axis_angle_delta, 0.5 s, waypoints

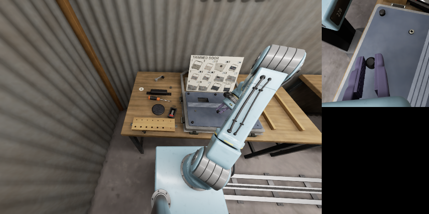R 394 -185 165, -36 70 -62, 89 46 0, 16. Base. Head 0 55. Camera 12 184 741, 57 0 -82, 0 -100 0

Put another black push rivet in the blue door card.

position: -1.8 -10.5 -2.4; rotation: 0.89 0.45 0.03 12.6; gripper: 0.0
